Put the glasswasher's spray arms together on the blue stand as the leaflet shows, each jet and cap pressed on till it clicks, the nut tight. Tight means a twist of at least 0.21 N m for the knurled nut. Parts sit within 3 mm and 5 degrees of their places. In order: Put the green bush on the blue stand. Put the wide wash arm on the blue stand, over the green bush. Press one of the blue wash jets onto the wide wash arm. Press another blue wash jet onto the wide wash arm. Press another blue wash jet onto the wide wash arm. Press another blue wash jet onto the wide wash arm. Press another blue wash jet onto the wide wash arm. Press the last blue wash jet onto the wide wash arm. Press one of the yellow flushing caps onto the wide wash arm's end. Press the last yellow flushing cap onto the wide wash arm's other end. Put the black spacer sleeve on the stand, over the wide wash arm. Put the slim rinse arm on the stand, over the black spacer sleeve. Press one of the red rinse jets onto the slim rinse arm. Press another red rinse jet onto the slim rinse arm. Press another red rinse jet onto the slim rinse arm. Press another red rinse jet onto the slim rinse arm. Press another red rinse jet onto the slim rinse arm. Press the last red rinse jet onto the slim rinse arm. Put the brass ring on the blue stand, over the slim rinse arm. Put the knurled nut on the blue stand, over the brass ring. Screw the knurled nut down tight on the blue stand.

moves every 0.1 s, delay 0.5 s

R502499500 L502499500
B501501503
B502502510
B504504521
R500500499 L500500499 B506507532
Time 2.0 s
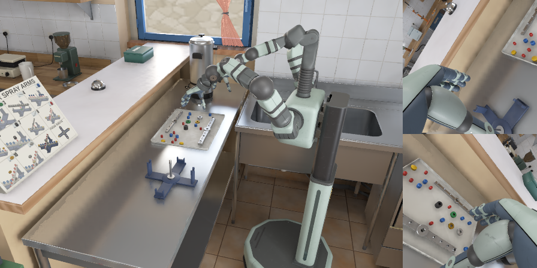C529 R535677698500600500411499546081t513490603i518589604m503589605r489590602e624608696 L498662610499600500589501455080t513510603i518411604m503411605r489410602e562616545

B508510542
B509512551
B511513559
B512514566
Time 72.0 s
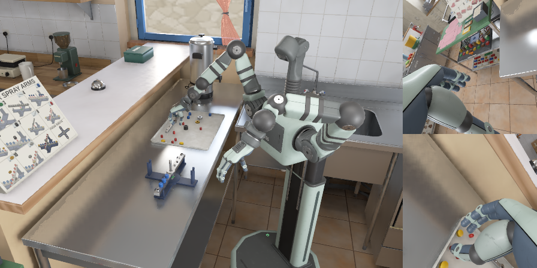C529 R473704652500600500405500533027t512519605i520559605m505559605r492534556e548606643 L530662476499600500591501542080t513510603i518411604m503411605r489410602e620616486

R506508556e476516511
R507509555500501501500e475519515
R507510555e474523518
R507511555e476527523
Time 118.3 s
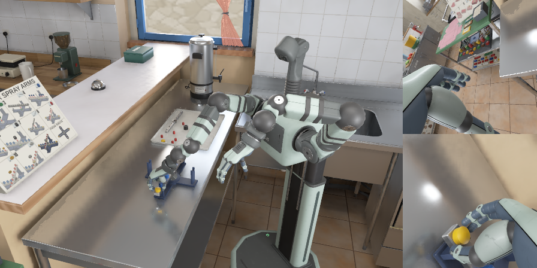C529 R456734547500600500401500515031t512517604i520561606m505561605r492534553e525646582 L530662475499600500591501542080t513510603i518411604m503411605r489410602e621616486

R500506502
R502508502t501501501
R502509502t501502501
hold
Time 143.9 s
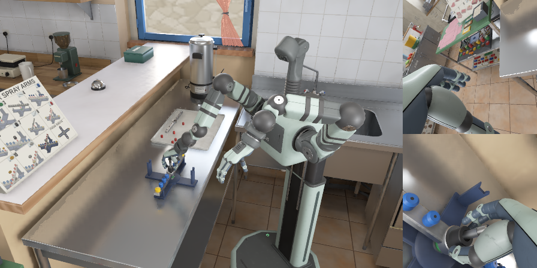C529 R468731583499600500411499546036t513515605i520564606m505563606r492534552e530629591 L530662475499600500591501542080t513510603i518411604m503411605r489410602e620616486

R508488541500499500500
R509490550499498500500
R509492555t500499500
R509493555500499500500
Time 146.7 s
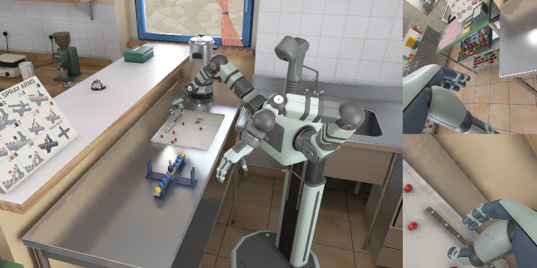C529 R469723718500600500406500533039t513513605i520565606m505565606r491534555e529635672 L530662476499600500591501542080t513510603i518411604m503411605r489410602e620616486

R499512508
R500505502
hold
hold
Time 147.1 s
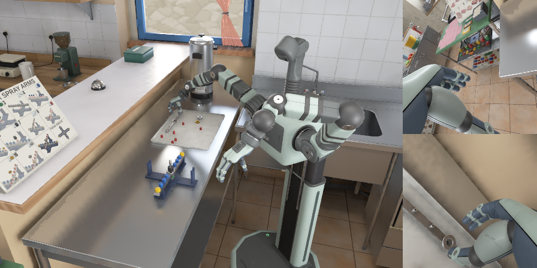C529 R464730736499600499405500532039t513513605i520565606m505565606r491534555e531653684 L529662476499600500591501542080t513510603i518411604m503411605r489410602e620616486

hold
hold
hold
R502498498
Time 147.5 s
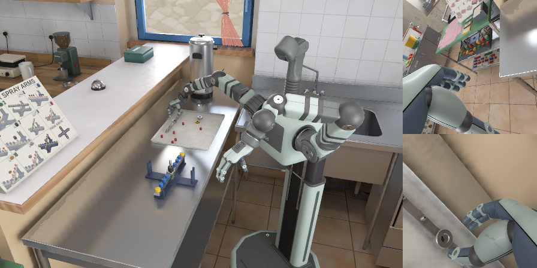C529 R464735739499600500405499531039t513513605i520565606m505565606r491534555e531658686 L529662476499600500591501542080t513510603i518411604m503411605r489410602e620616485

hold
R502498498
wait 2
R500509498500500499500
R499519497
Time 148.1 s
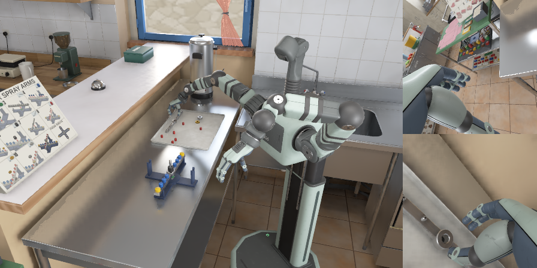C529 R464735739499600500405499531039t513513605i520565606m505565606r491534555e531657686 L529662476499600500591501542080t513510603i518411604m503411605r489410602e620616486

R500521498
R501517499t500502500i500496500m500498500
R502514500t500506500i500493500m500494500
R502510500
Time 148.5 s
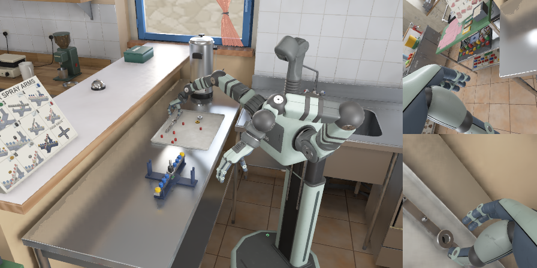C529 R464735739499600500405499531039t513513605i520565606m505565606r491534555e531657686 L529662476499600500591501542080t513510603i518411604m503411605r489410602e620616486

Rt500505500i500493500m500494500
R501500499t500505500i500497500m500494500
Rt500500499m500494500
Rt500501499i500496499m500499499
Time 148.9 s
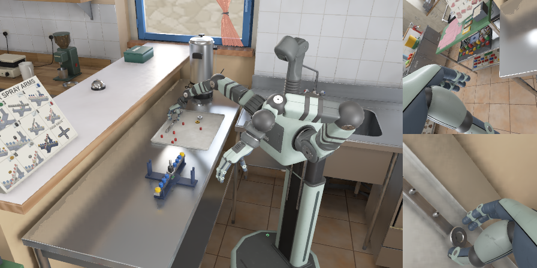C529 R463745738500600500405500531035t513515605i520562606m505563606r491534555e530664687 L529662476499600500591501542080t513510603i518411604m503411605r489410602e620616486

Rt501510498i499492498m500496498
Rt501518496i499490497m500494497r500500497
R502497499
R501490496
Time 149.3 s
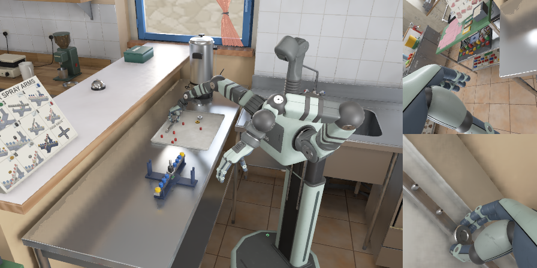C529 R463746738500600500405500531027t513518605i520558606m505557606r491534555e530665687 L529662476499600500591501542080t513510603i518411604m503411605r489410602e620616486

R501481492501499500500t502516496m500494498r500500498
R501473482501496500500i498491498r500500498
R502469472500493500500t503518495i498490497m500493497r500500498
R503468461500489500500t503520495i498489497m500492497r500501498
R504471455500486500500t503522493i498487496m500491496r500501498
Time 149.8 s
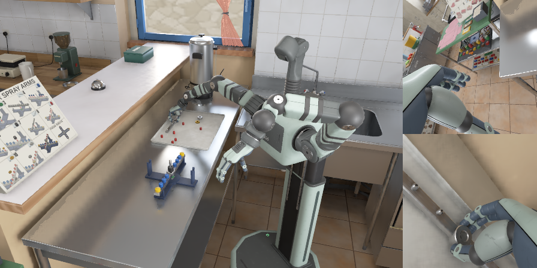C529 R463746738500600500405500531024t512519604i521556606m505556605r491534552e530664687 L529662476499600500591501542080t513510603i518411604m503411605r489410602e620616486

R503474450500484500500r500501498
R503477448499484500500r500501498
R503479447499484500500
R503481447500484500500
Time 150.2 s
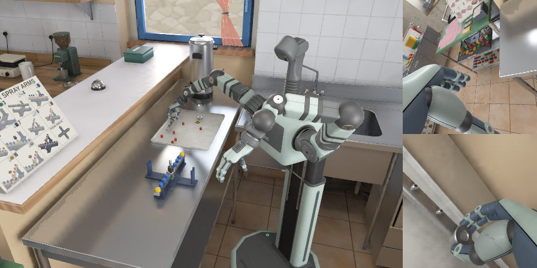C529 R463737731500600501403500526024t512519604i521556606m505556605r491534551e528653683 L529662476499600500591501542080t513510603i518411604m503411605r489410602e620616485

R503482446500484500500
R503483445500484499500e502479475
R503485446500485499500e502481476
R503486445499484500500e501483474
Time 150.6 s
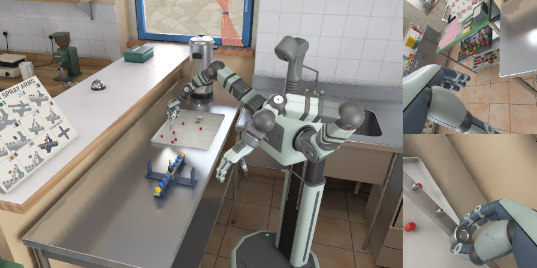C529 R464726711499600501400499505024t513520604i521556606m505556605r491535548e527638672 L529662476499600500591501542080t513510603i518411604m503411605r489410602e620616486

R503487445499484500500e500486474
R503487446500485500500
R503488445500485500500
R503488444500484500500
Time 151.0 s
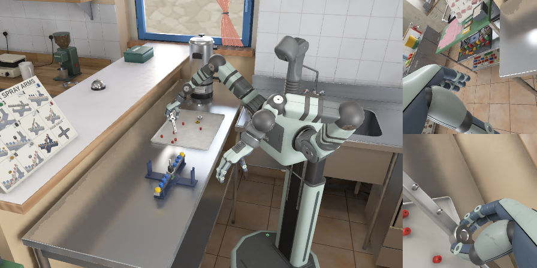C529 R464718686500600501402500479023t513520604i521556606m505556605r491535547e527626658 L529662476499600500591501542080t513510603i518411604m503411605r489410602e620616486

R504489445499484500500
R504491446499484500500
R503492445500484500500
R503492445500484500500
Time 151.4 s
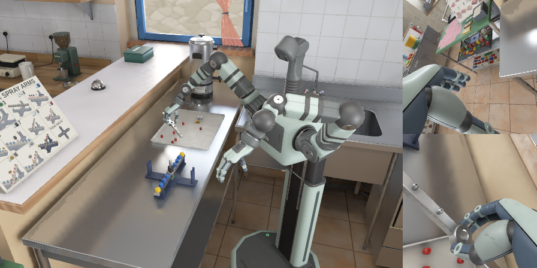C529 R464713663499600501409500458023t513520604i521556606m505556605r491535547e528620647 L529662476499600500591501542080t513510603i518411604m503411605r489410602e620616486

R503493445500485500500
R503493445499485500500
R503494445499484500500
R503496446500484500500
